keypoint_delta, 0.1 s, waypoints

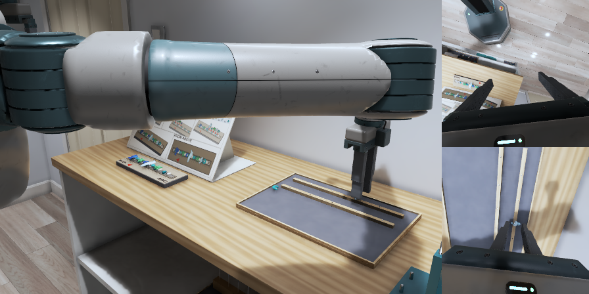R 329 414 826, 0 100 0, 70 0 71, 34. L -555 153 1053, 0 100 0, -94 0 34, 128. Base. Camera 456, 0 34 94, 100 1 0

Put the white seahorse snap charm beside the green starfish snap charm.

R500503500 L500500500500500500500500500 B500501500
